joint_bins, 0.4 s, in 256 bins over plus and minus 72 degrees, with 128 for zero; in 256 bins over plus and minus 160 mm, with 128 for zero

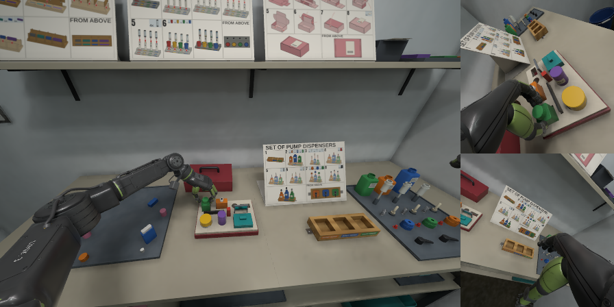R joints 120 72 -58 113 -81 115 -137, 333 -336 463, -1 0 -100, 100 0 -1, 96, tips 15 -12 123, 21 106 124, 4 106 125, -13 107 122, -28 104 102. L joints 73 43 -76 69 107 -64 -56, 567 207 88, 0 0 -100, -29 96 0, 35, tips 14 -22 124, 24 -72 125, 7 -72 125, -10 -41 65, -21 -40 59. Torso joints 462. Base. Head 10 30. Camera 113 15 606, 85 15 -51, 17 -99 0

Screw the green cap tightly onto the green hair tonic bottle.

128 128 128 128 128 128 128 255 128 128 128 128 128 128 128 128 128 128 128 128 128 128 128 134 139 113 160 80 155 226 94 128 128 128 128 128 128 128 128 128 128 128 128 128 129 129 128 128 128 128 128 128
